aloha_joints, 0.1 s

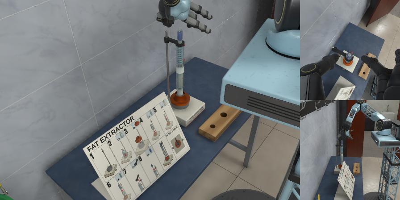R joints 67 68 77 139 74 -95 53, 526 -197 502, 17 -57 -80, -95 -31 2, 61, tips 0 -43 176, 30 119 162, 0 41 178, -30 121 160. Torso joints 835. Camera -6 755 1033, 46 -61 -65, -83 -55 -7
[1.166, 1.190, 1.350, 2.419, 1.293, -1.666, 0.931, 0.40, 0.000, -0.043, 0.176, 0.030, 0.119, 0.162, 0.000, 0.041, 0.178, -0.030, 0.121, 0.160, 0.835]

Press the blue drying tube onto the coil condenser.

[1.106, 1.165, 1.401, 2.448, 1.382, -1.704, 1.001, 0.54, 0.000, -0.056, 0.176, 0.030, 0.124, 0.158, 0.000, 0.052, 0.178, -0.030, 0.124, 0.158, 0.834]
